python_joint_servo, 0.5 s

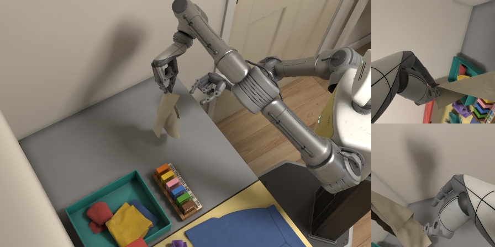R joints 37 26 -50 136 -14 -87 134, 582 -12 186, 57 76 -31, 80 -60 0, 25, tips 14 22 134, 17 79 136, 7 47 80, -11 43 71. L joints 128 23 -113 50 -94 113 -129, 664 115 361, -34 62 -71, -82 -57 -10, 0, tips 18 -45 133, 18 -59 134, 7 -49 67, -11 -46 60. Torso joints 577. Base. Camera 452 919 1504, 9 -52 -85, -96 -26 6
right.servo_j([0.643, 0.455, -0.875, 2.369, -0.242, -1.513, 2.330])
right.gripper.move(0.025)
right.move_thumb(0.014, 0.022, 0.134)
right.move_index(0.017, 0.079, 0.136)
right.move_middle(0.007, 0.047, 0.080)
right.move_ring(-0.011, 0.043, 0.071)
left.servo_j([2.234, 0.401, -1.975, 0.875, -1.632, 1.972, -2.257])
left.gripper.move(0.000)
left.move_thumb(0.018, -0.045, 0.133)
left.move_index(0.018, -0.059, 0.134)
left.move_middle(0.007, -0.049, 0.067)
left.move_ring(-0.011, -0.046, 0.060)
torso.move(0.577)
base.move(0.000, 0.000, 0.000)

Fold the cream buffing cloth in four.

right.move_thumb(0.014, 0.021, 0.134)
right.move_index(0.016, 0.079, 0.136)
right.move_middle(0.006, 0.047, 0.080)
left.move_thumb(0.019, -0.059, 0.128)
left.move_index(0.020, -0.044, 0.129)
